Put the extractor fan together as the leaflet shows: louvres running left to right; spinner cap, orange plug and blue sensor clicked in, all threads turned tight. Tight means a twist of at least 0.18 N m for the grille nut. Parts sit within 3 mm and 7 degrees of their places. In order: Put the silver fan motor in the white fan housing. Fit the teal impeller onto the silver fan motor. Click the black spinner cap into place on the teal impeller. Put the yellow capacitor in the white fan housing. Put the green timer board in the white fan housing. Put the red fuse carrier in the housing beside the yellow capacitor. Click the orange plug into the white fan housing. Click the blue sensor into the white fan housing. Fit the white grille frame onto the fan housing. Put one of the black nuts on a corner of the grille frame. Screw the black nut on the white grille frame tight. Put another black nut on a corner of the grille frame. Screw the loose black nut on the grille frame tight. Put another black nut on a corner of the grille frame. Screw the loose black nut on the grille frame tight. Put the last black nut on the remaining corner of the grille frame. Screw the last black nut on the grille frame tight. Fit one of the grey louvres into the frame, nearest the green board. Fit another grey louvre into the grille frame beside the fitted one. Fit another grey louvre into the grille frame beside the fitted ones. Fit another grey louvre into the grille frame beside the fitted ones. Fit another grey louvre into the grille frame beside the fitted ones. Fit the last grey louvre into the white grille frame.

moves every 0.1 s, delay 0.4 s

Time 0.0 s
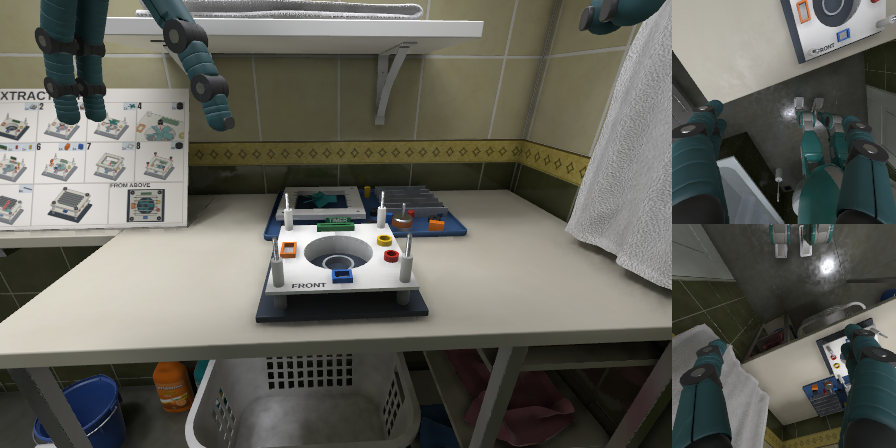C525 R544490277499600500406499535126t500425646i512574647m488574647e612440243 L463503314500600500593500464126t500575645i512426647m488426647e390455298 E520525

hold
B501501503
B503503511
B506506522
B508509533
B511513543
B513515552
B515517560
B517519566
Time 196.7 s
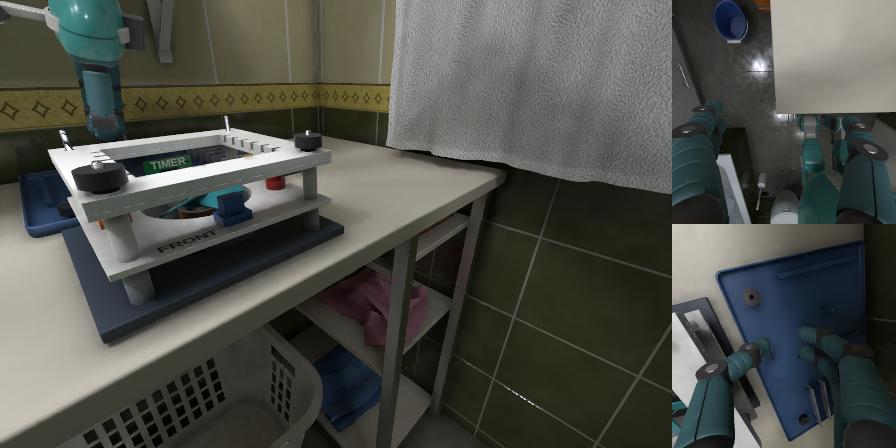C526 R427520349469593520448466578030t500476646i512523646m488523647e519458347 L402502243501600500577499564126t500575645i512426647m488426647e374472179 E460526

R494508489495485490500
R495505488494486490500
R497502487494486490500
R498499487493487491500
R498498490494489492500
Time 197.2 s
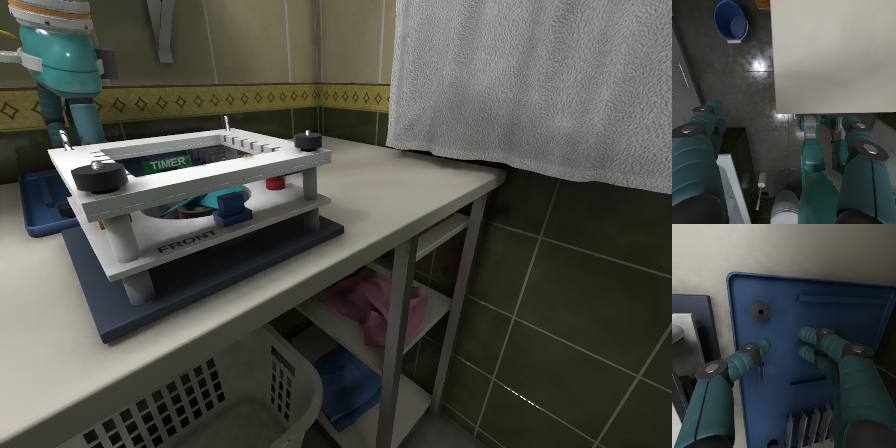C526 R420529345478597511423476559030t500476646i512523646m488523647e508463343 L402502243501600500577499564126t500575645i512426647m488426647e374472179 E460526

R499499492495492494500
R500501495497495497500
R500503499
R500503500
R500502500
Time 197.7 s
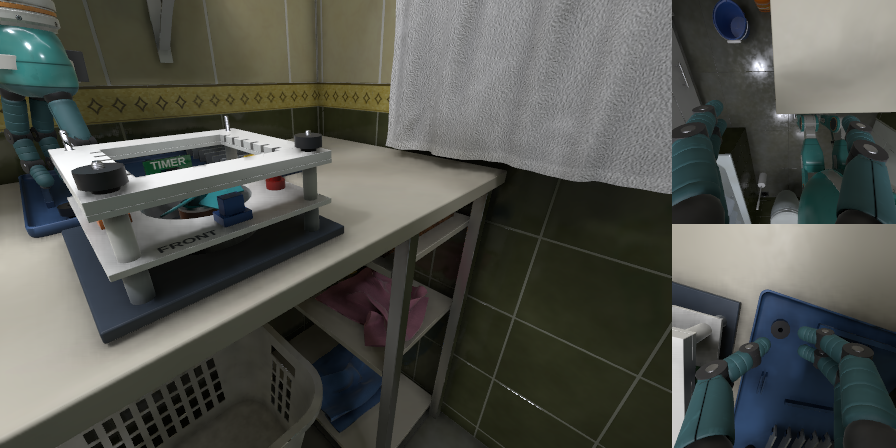C526 R419530338494600496408496539030t500476646i512523646m488523647e497466337 L402502243501600500577499564126t500575645i512426647m488426647e374472179 E460526

R500502500
hold
hold
hold
R501501500500495499500
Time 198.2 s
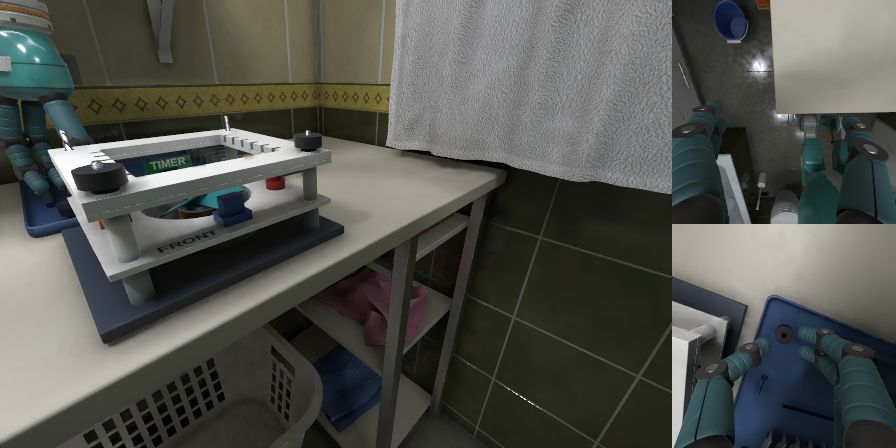C526 R419531337497600493406500535030t500476646i512523646m488523647e496467336 L402502243501600500577499564126t500575645i512426647m488426647e374472179 E460526

R501504499500491499500e497498498
R500509499500493500500
R500512500500496500500
R501513500
R500511500t500505500i500496501m500495500
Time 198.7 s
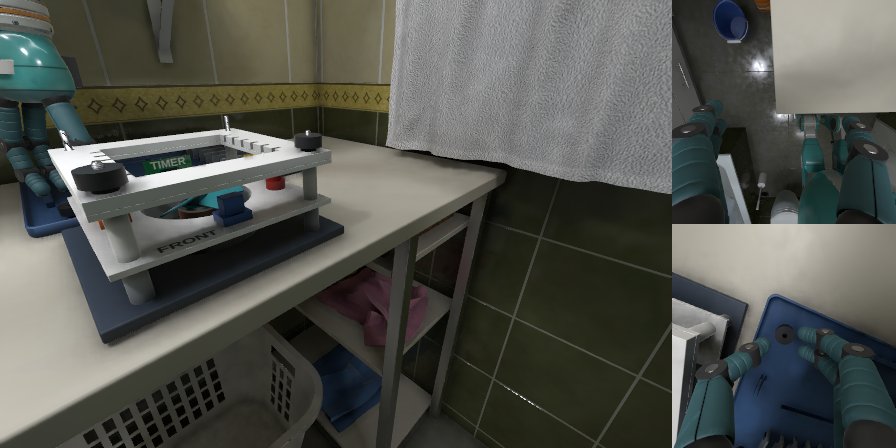C526 R420531337498600493405501531030t500476646i512523646m488523647e495467335 L402502243501600500577499564126t500575645i512426647m488426647e374472179 E460526

Rt500506500m500494500
R500502499t500506500i500495500m500494500
Rt500506500i500494500m500494500
Rt500501500i500494500m500499500
R501501500500500500500t500503499i500498499m500498499
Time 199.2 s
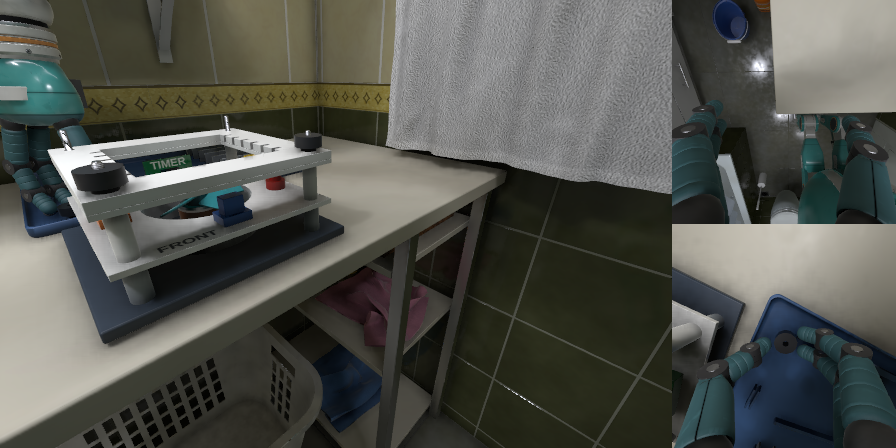C526 R419537337499600493403500526026t500479646i512522647m488521647e495469335 L402502243501600500577499564126t500575645i512426647m488426647e374472179 E460526

Rt500508496i500495497m500494497
Rt500514494i500492496m500490496
Rt500515494i500490496m500490496
R500496500t500513495m500490497
R500492500500498500500
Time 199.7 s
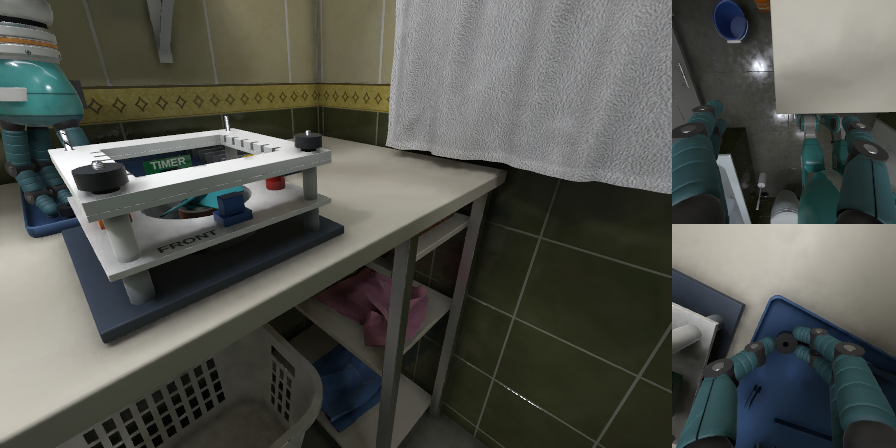C526 R420537337498600493403500526019t500482646i512518647m488518647e495469335 L402502243501600500577499564126t500575645i512426647m488426647e374472179 E460526

R499490498501490501500t500509497i500492498m500493498
R500491495503479502500
R501492492504470503500
R503495489505464503500
R504495487505461502500e506492504
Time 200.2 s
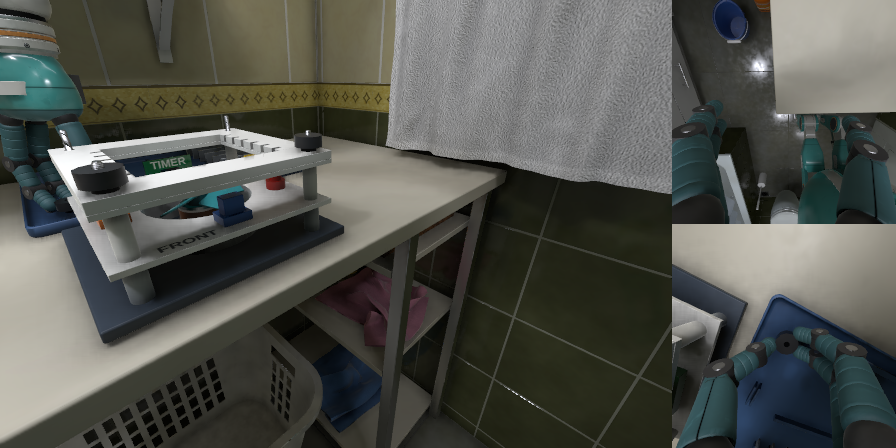C526 R420535337499600493403500523017t500484645i512518646m488517646e495468335 L402502243501600500577499564126t500575645i512426647m488426647e374472179 E460526

R505494487505461501500t500511496i500491497m500492498e507492504
R505492487505461501500t500512495i500490496m500491497e507491504
R505491487505461500500t500513495i500489496m500490497
R505488488505461499500
R505487488505461498500
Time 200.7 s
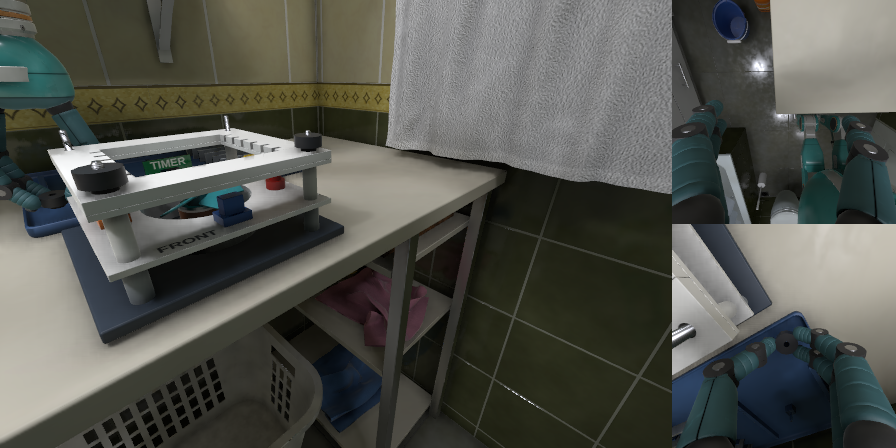C526 R421531331496600501408496461017t500483645i512518647m488517646e498466337 L402502243501600500577499564126t500575645i512426647m488426647e374472179 E460526

R504486488504461498500
R503485489504461497500e501488499
R503484491503461497500e501487499
R503483493502461496500e501489499
R503482494502461495500
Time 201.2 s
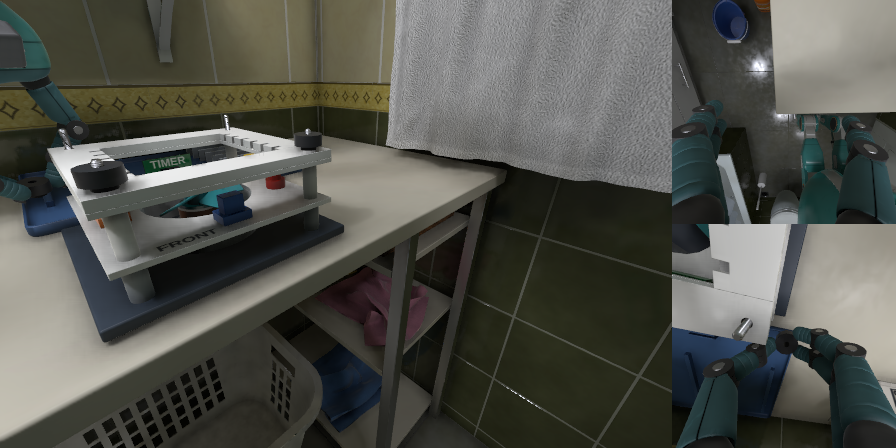C526 R424525325494600507458503409017t500484645i512518647m488517646e500461339 L402502243501600500577499564126t500575645i512426647m488426647e374472179 E460526

R504481496502461495500
R505482499501460495500
R507483502500461494500
R509484504500461494500e504491501
R511486506500461495500e508491503
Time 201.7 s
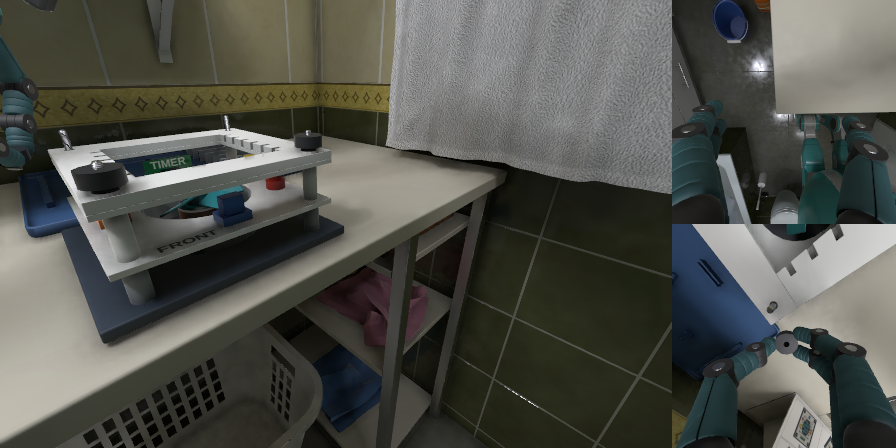C526 R426516320495600508530509405017t500484645i512518647m488517646e500456338 L402502243501600500577499564126t500575645i512426647m488426647e374472179 E460526

R513488508500462495500e510494504
R513490509500465495500e509496504
R510493507500473496500
R506496504500483498500
R503500502500491499500t500511496i500491497m500492497
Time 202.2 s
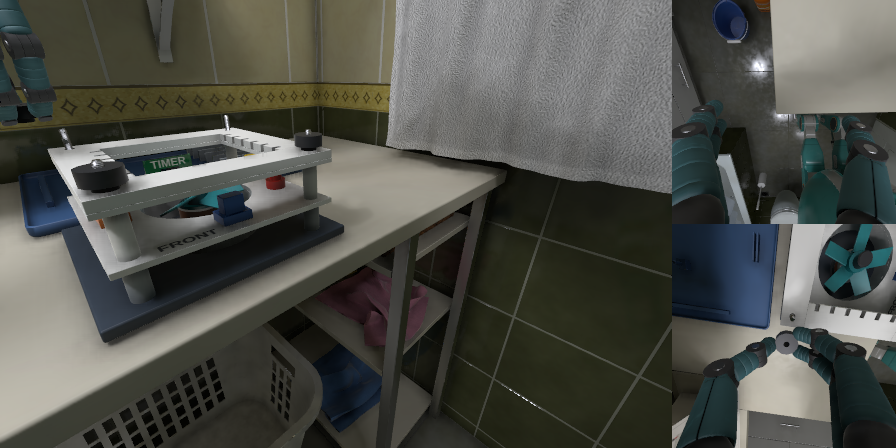C526 R431507323499600507587504450017t500484645i512518647m488517646e503452339 L402502243501600500577499564126t500575645i512426647m488426647e374472179 E460526

R501503501t500509497i500493498m500493498
R500504501
R500503500
R500502500
hold
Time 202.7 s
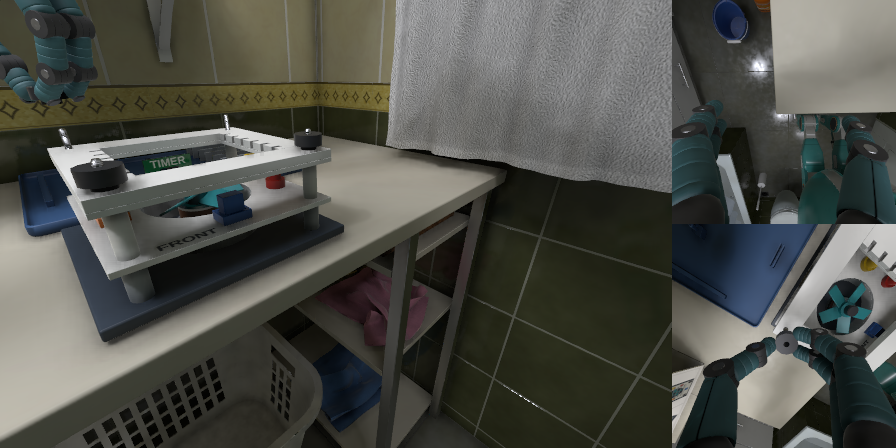C526 R434505325501600507599500485017t500483645i512518647m488517646e506450340 L402502243501600500577499564126t500575645i512426647m488426647e374472179 E460526

hold
hold
R500505500
R499509500500500499500
R499509500
R500506501
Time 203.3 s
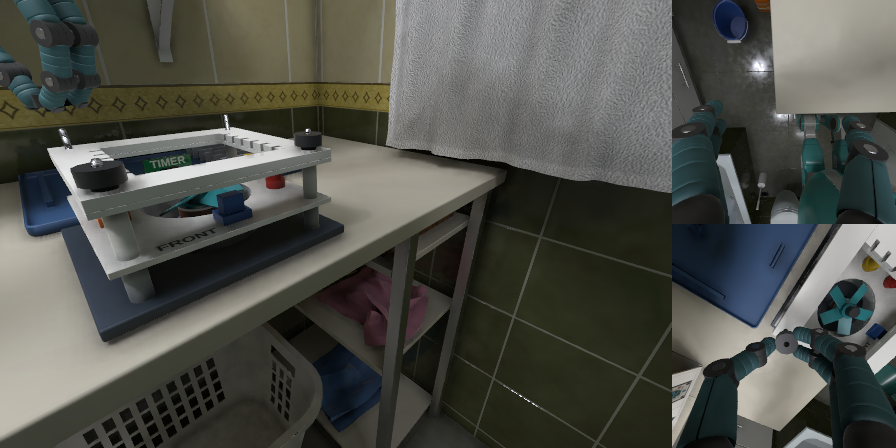C526 R434506325501600507599500484017t500483646i512518647m488517647e506451341 L402502243501600500577499564126t500575645i512426647m488426647e374472179 E460526

R500506500
R500507500
R500505500
Rt500510496i500491497m500492497
Rt500512495i500490496m500491497
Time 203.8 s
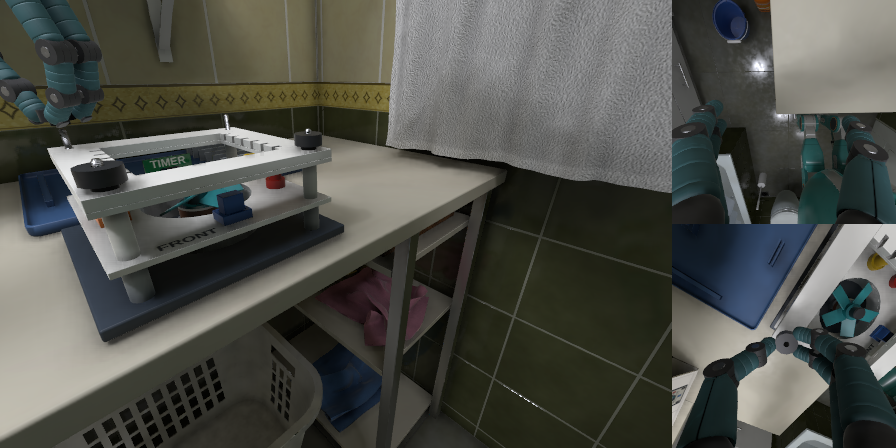C526 R434510325502600507599499484017t500483646i512518647m488517647e506453341 L402502243501600500577499564126t500575645i512426647m488426647e374472179 E460526

Rt500513495i500489496
hold
R500500500
R500496500501500500500
R500496499504500502500
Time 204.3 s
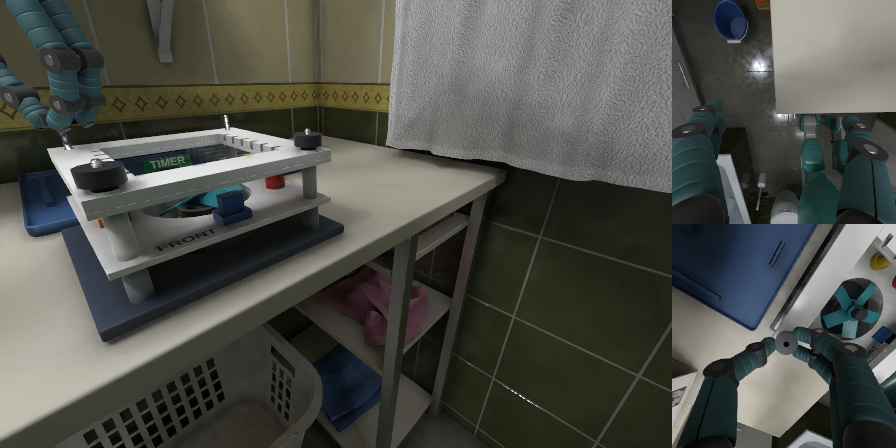C526 R434511326502600507599499484016t500484645i512518646m488516646e505454341 L402502243501600500577499564126t500575645i512426647m488426647e374472179 E460526

R501498498506500504500t500509497i500492498m500494498
R501500499505500503500
R500502500
R500505500
R500507500
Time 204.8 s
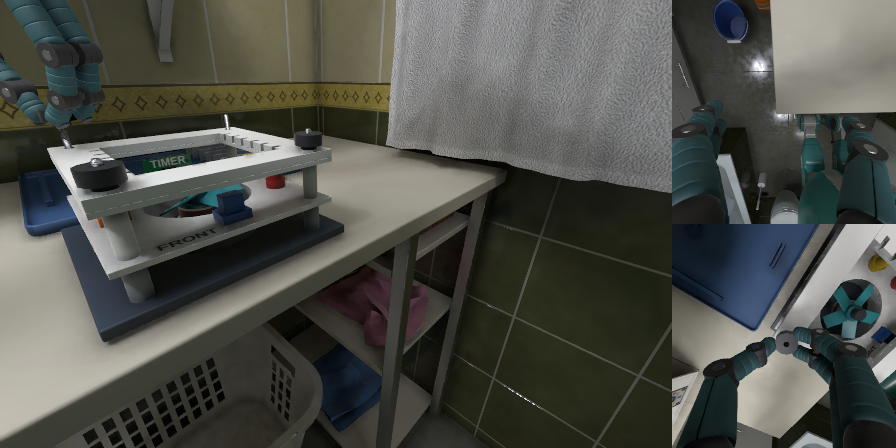C526 R433505321501600510599501485016t500484645i512518646m488517646e505448337 L401497239501600500576499564126t500575645i512426647m488426647e373467175 E460526

R500505500m500493498
Rt500511496i500491497m500492498
Rt500513495i500490496
Ri500489496m500491497
hold
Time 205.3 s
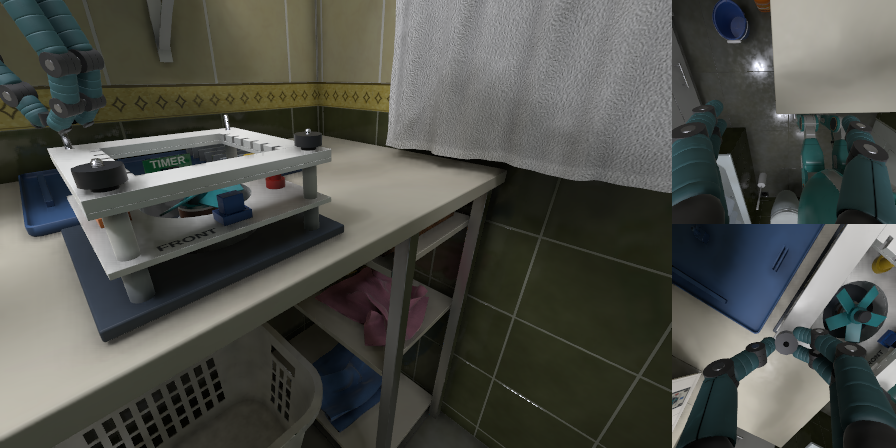C526 R434510325498599514599504485017t500483646i512518647m488516646e507453341 L402502243501600500577499564126t500575645i512426647m488426647e374472179 E460526

R500500500
R500497500
R500497500501500500500
R501498499502500501500t500509497i500493498m500495499
R501500499
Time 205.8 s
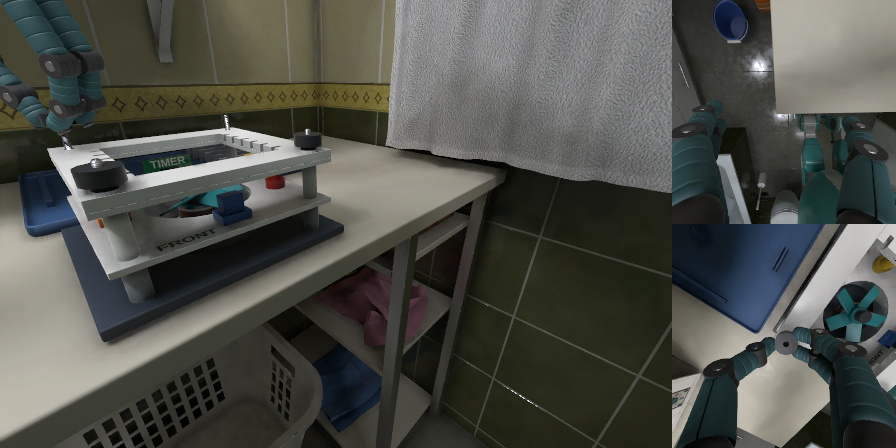C526 R434511325498599514599504485016t500483645i512517646m488516646e506453341 L402502243501600500577499564126t500575645i512426647m488426647e374472179 E460526

R500502500e500497500
R500505500m500493498
R500506500
R501506500t500510496i500491497
Rt500511496m500493498
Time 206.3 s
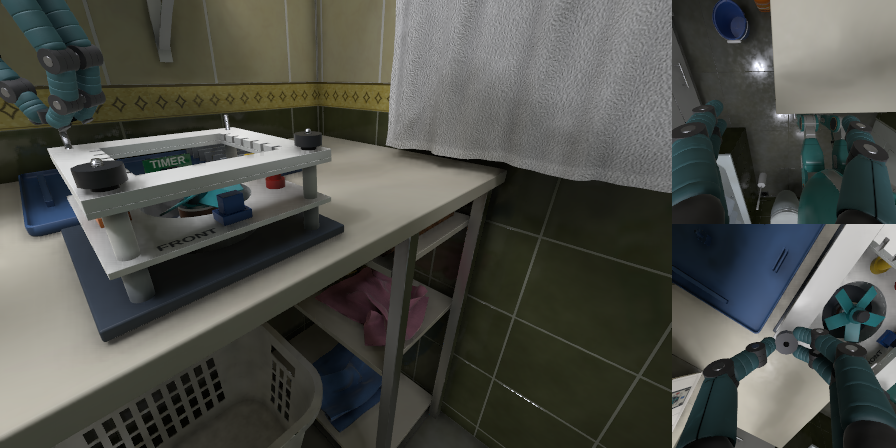C526 R435510325498599516599505485017t500483646i512518647m488517646e507452341 L402502243501600500577499564126t500575645i512426647m488426647e374472179 E460526

Rt500513495i500490497m500492498
Ri500489497
R500504500
R500500500i500489496m500492497
R500496500
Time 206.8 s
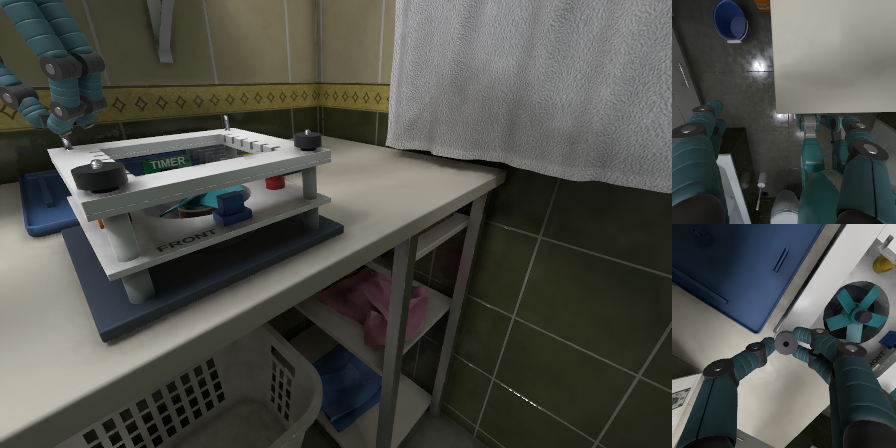C526 R434511325497599516599505485016t500483645i512518646m488516646e507452341 L402502243501600500577499564126t500575645i512426647m488426647e374472179 E460526

R500496500
R500498499501500500500t500509497i500492498m500495499
hold
R500502499i500492497
R500505500m500494498
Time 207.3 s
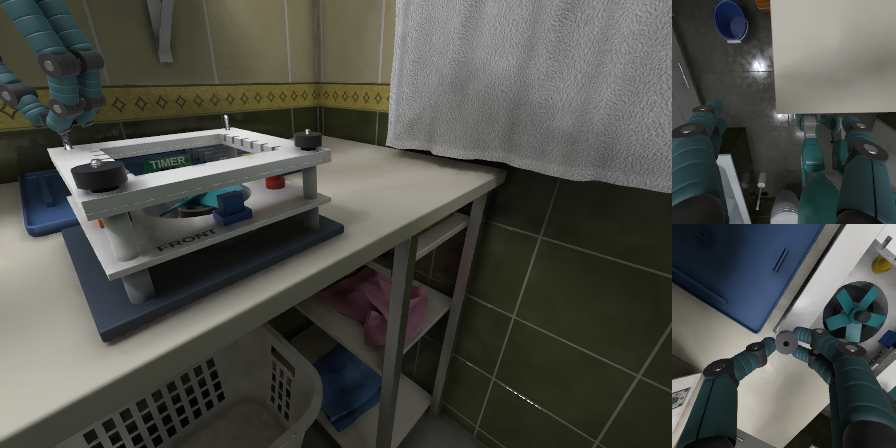C526 R434510325498599516599505485016t500484645i512518647m488516646e507452341 L402502243501600500577499564126t500575645i512426647m488426647e374472179 E460526

R500507500
hold
R500502500
hold
hold
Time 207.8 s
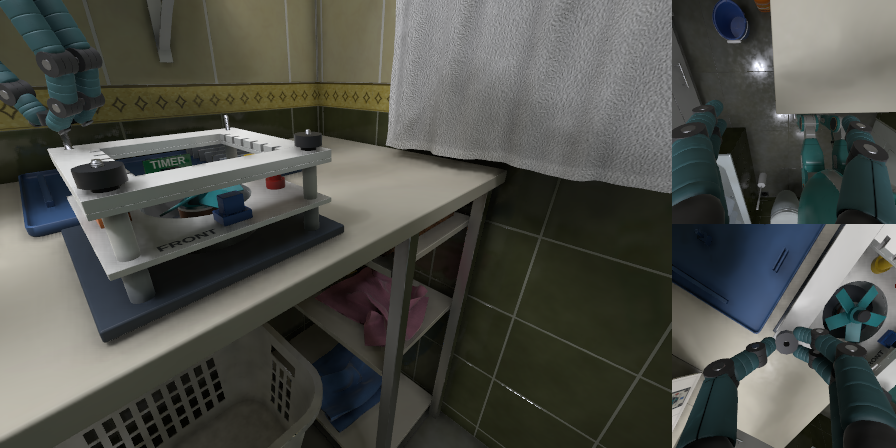C526 R434511325498599517599505485017t500484645i512518647m488517647e506452341 L402502243501600500577499564126t500575645i512426647m488426647e374472179 E460526

R500504500
R500508500t500507497i500494498m500495498
R500507500t500502499i500498499m500498499
Rt500499500i500501500m500501500
Rt500498500i500502500m500503500
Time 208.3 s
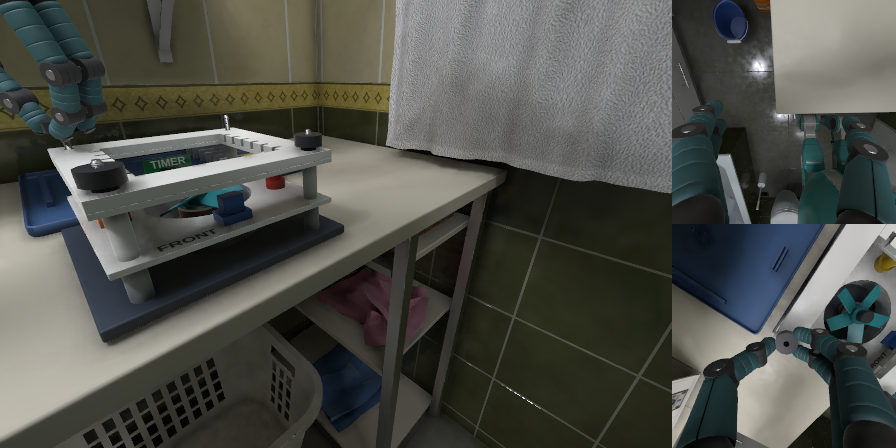C526 R434512325497599517599505485017t500483646i512518646m488517647e506453341 L402502243501600500577499564126t500575645i512426647m488426647e374472179 E460526

Rt500497500i500503500m500504500
Rt500496500i500504500m500505500
Rt500496500i500504500
Ri500501500
R500500500500498499500m500502501
R500500500500490498500
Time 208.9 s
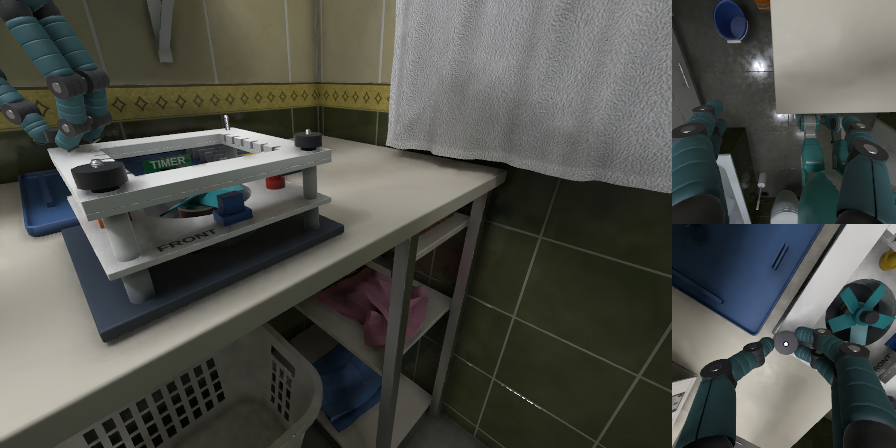C526 R434514325498599517599505485023t500480646i512521647m488519646e506454341 L402502243501600500577499564126t500575645i512426647m488426647e374472179 E460526

R500500500500482497500m500502501
R500500501497483497500
R500500501494487498500m500501500
R500500502493490499500m500500499
R500500501493491499500m500499499
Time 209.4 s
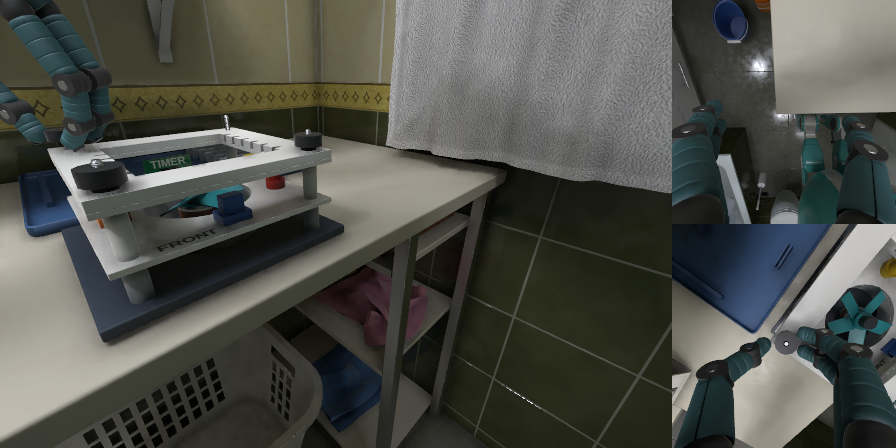C526 R434514325498599516600503495029t500477646i512523647m488523647e506454341 L402502243501600500577499564126t500575645i512426647m488426647e374472179 E460526

R499500500492491499500t500501500i500499500m500498500e500528503
R500500501494494499500t500506500i500495500m500495500e498538502
hold
Rt500506500i500495500m500495500
Rt500506500i500495500m500495500
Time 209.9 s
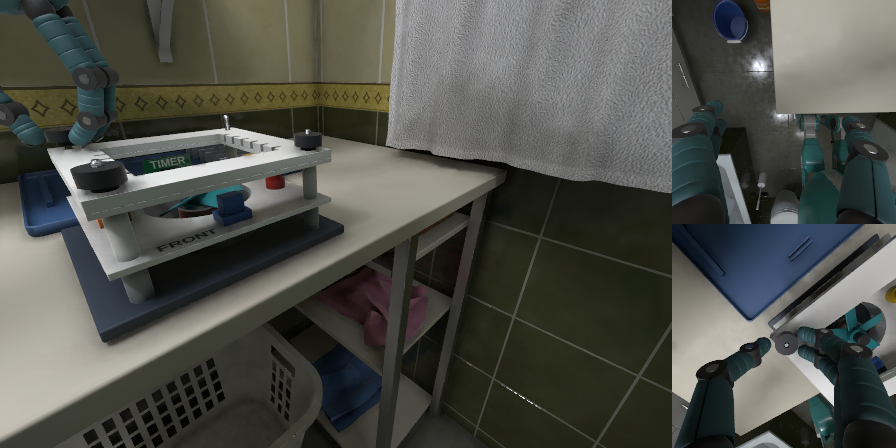C526 R434514325498600505598501518029t500477646i512522647m488523646e508456342 L402502243501600500577499564126t500575645i512426647m488426647e374472179 E460526

Rt500501500i500499500m500495500
Rt500504498i500497499m500498499
Rt500508496i500494497m500494497
Rt500510496i500493497m500494497
R500500500500507500500
R500500500500519501500i500493498m500494498
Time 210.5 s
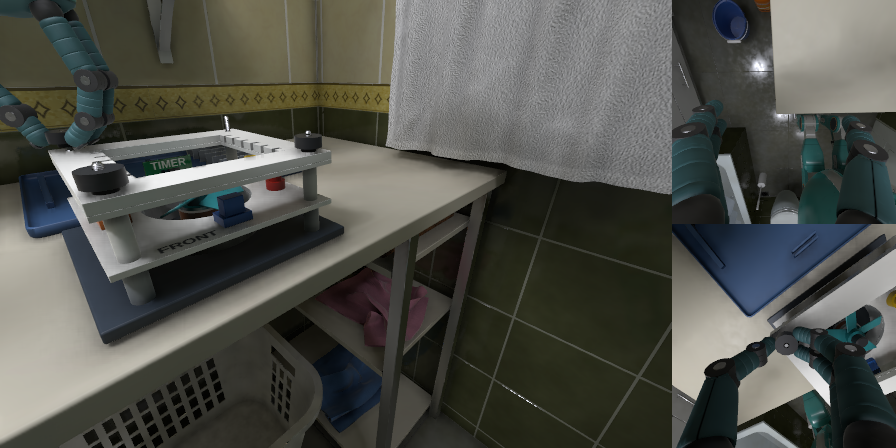C526 R434514325499600501598501521017t500483646i512517647m488518647e507466343 L402502243501600500577499564126t500575645i512426647m488426647e374472179 E460526

R500500500500535501500
R500500500499549501500
R500500500499557501500
R501500500500559500500t500510496i500492498m500493498
R501500500500560500500t500512495i500491497m500492497e500498500
R501500500500560501500t500513495i500491497m500491497
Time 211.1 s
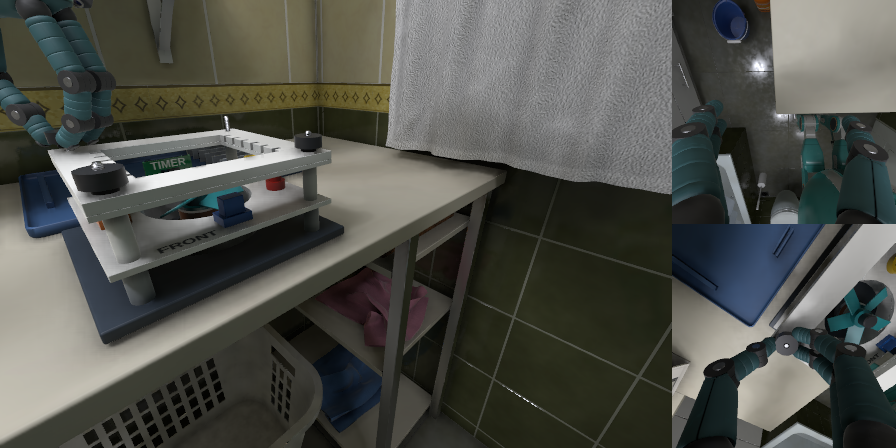C526 R434514325499600501599502483016t500484645i512517646m488517646e507466343 L402502243501600500577499564126t500575645i512426647m488426647e374472179 E460526

R501500499500560501500
R501500499499559501500
R500500499499559501500e500500500
R500500499500559501500
R500500499500559501500
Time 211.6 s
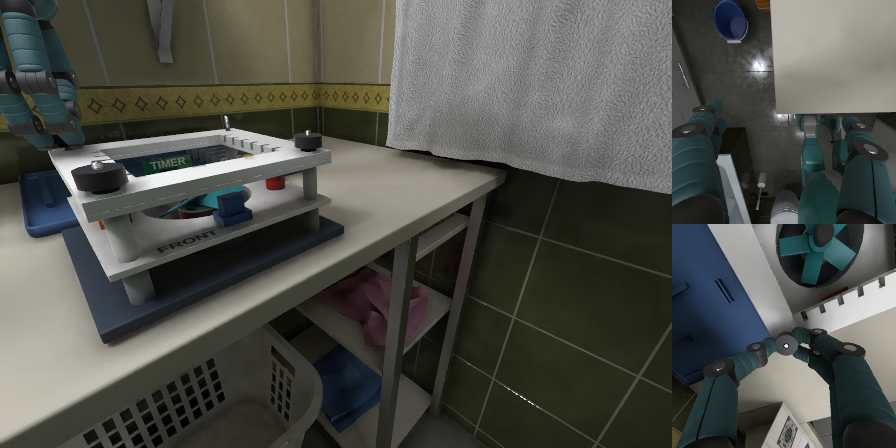C526 R435514326499600502528502404015t500484645i512516646m488516646e508467343 L402502243501600500577499564126t500575645i512426647m488426647e374472179 E460526

R500500498500560501500
R500500498500560501500e499499500
R499500498500559501500
R499500498500560501500
R499500499500560501500
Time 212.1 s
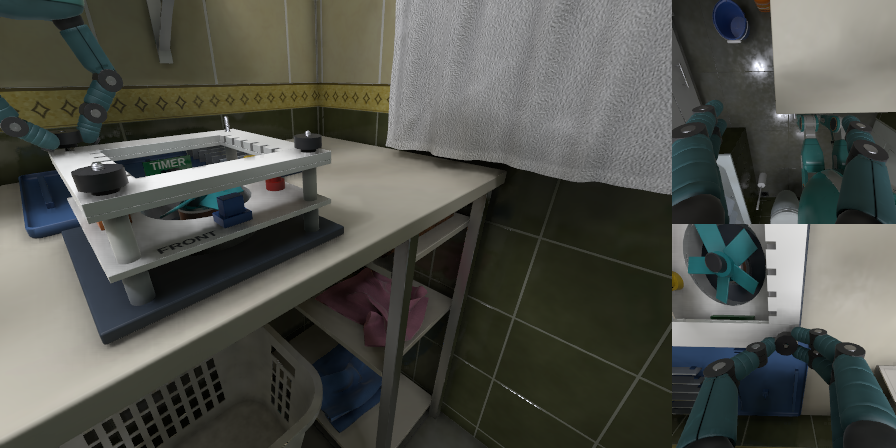C526 R435515326499600501427500432015t500484645i512516646m488516646e508468343 L402502243501600500577499564126t500575645i512426647m488426647e374472179 E460526

R499500499500559502500e500500500
R498500499500560502500
R498500499500560501500
R498500499500560501500e498501499
R498500500500560501500
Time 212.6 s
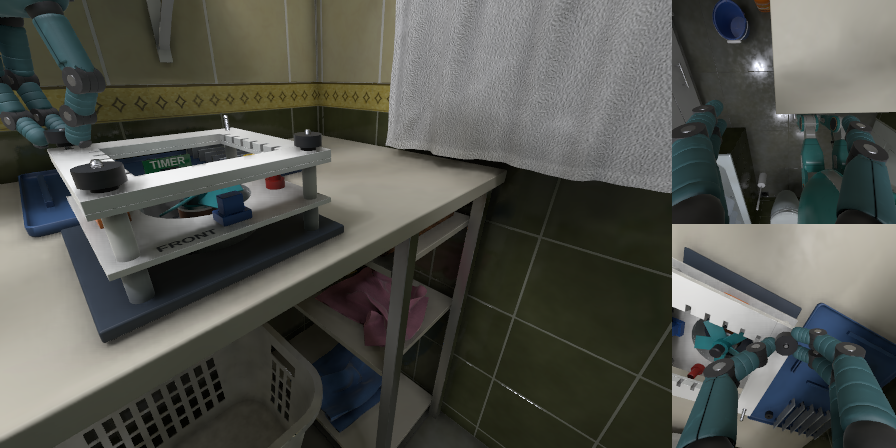C526 R436514325499600501407499536015t500484645i512516646m488516646e507468343 L402502243501600500577499564126t500575645i512426647m488426647e374472179 E460526

R498500500500559501500
R498500500500560501500e500499500
R498500500500560501500m500492497
R499500501500552501500t500506498i500496499m500496499
R499500501500540501500t500499500i500499500m500499500
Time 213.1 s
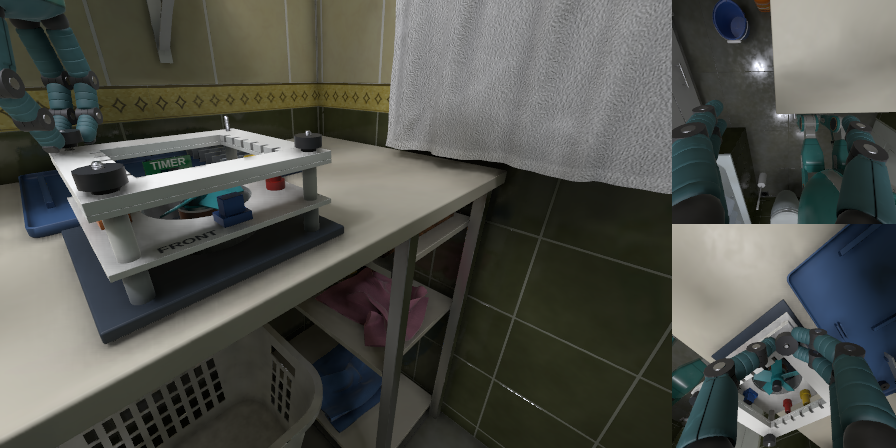C526 R435514325499600501492499600015t500484645i512516646m488516646e507469343 L402502243501600500577499564126t500575645i512426647m488426647e374472179 E460526

R500500500500525501500t500498500i500501500m500501500
R500500500t500497500i500503500m500503500
R500500500500502500500t500496500i500504500m500504500
Rt500494500i500505500m500505500
Ri500504500
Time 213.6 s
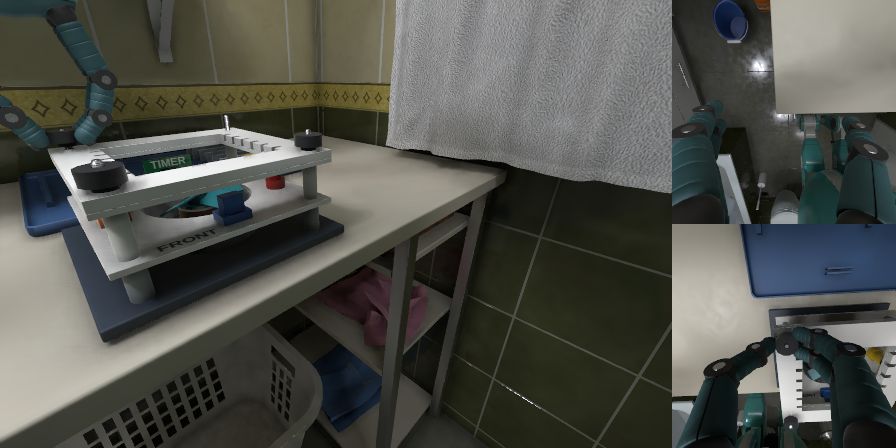C526 R435514325499600501574500567017t500483646i512517647m488517647e507469343 L402502243501600500577499564126t500575645i512426647m488426647e374472179 E460526

Ri500502500m500501500
R500500500500492500500
R500500500500480499500
R500500500500466499500
R501500499500452499500
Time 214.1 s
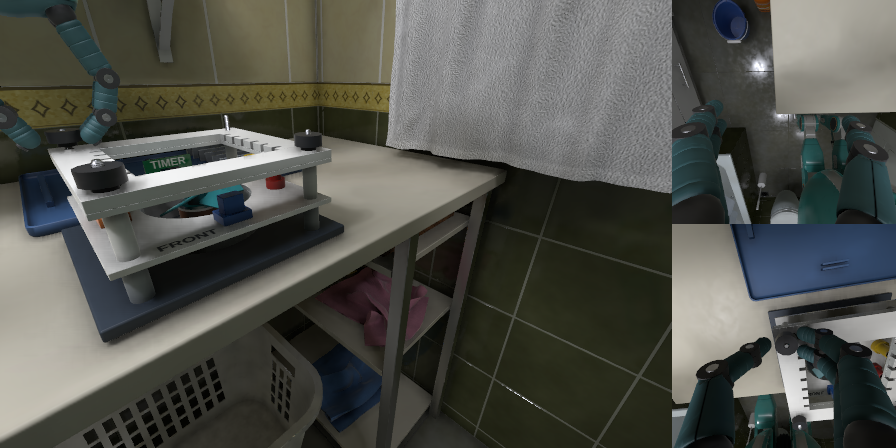C526 R435514325499600501577500564029t500477646i512523647m488523647e507470343 L402502243501600500577499564126t500575645i512426647m488426647e374472179 E460526

R501500499500444500500e502496501
R501500500500441500500
R501500501501441499500
R501501501501442499500
R501500500500442499500
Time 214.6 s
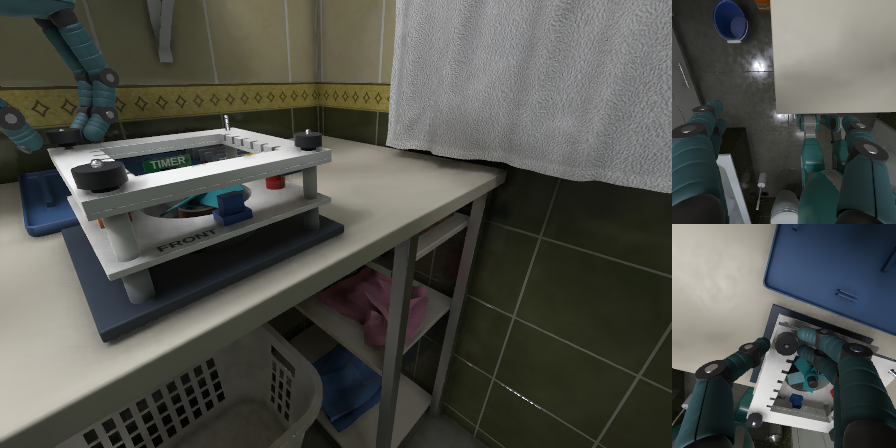C526 R435514325499600501528499596029t500476646i512523647m488522647e507470342 L402502243501600500577499564126t500575645i512426647m488426647e374472179 E460526

R501500501500441499500e501496501
R501500501500441499500
R500499501500441499500
R500500501500442499500
R500501501500441499500e500497500
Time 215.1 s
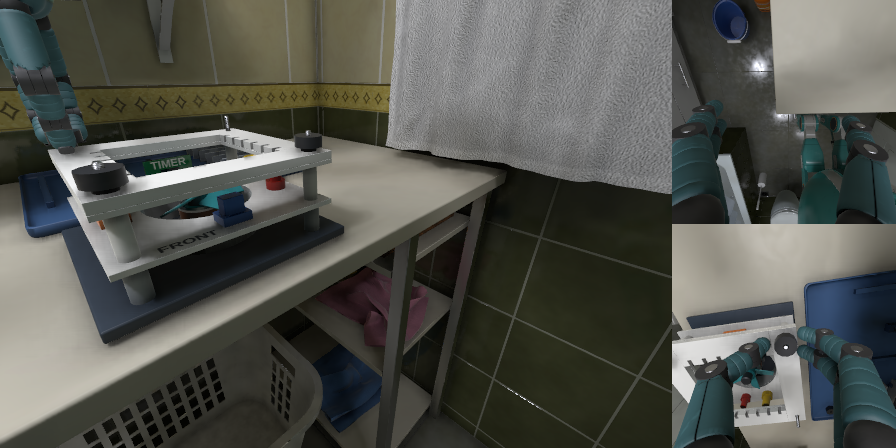C526 R435514325499600501428498569029t500476646i512523647m488522647e508469343 L402502243501600500577499564126t500575645i512426647m488426647e374472179 E460526

R500500501500441499500
R499499501500441499500
R499500500500442499500
R499501500500442499500
R499501501500442500500e500497500
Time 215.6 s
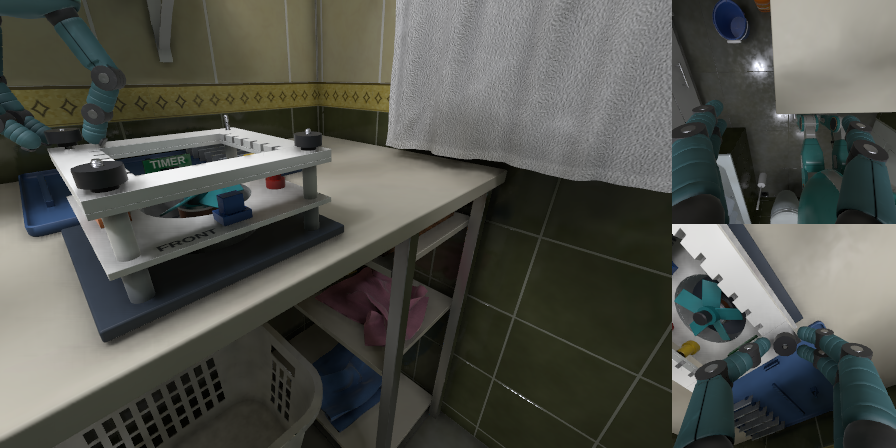C526 R435514325499600501406499466029t500476646i512523647m488522647e508468343 L402502243501600500577499564126t500575645i512426647m488426647e374472179 E460526

R499500501500441500500
R500499500501441499500
R500500499501442499500
R499500499500441499500
R499500499500442499500t500501500i500499500m500499500e500497500
